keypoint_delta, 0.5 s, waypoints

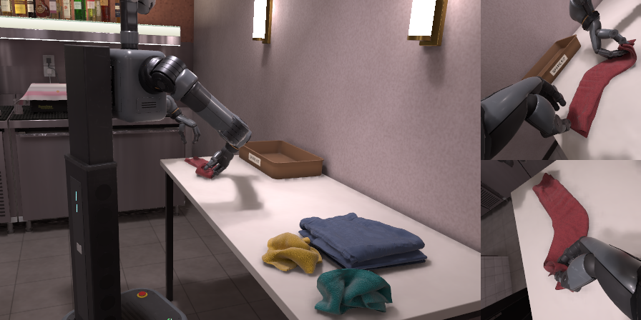R -130 526 1855, -74 49 -46, 3 70 71, 1, tips 16 41 121, 25 58 124, 6 59 124, -13 53 121. L -235 458 2112, 8 100 0, -100 8 4, 28, tips 17 -25 124, 26 -69 125, 6 -69 124, -15 -69 121. Base. Camera 1367, 1 25 97, 100 -4 0

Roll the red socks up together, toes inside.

R473492534550507455551505444t505528486i498481492m500490496r500501500 L500500500495500500504499499t500500500i500500500m500500500r500500500 B500500500
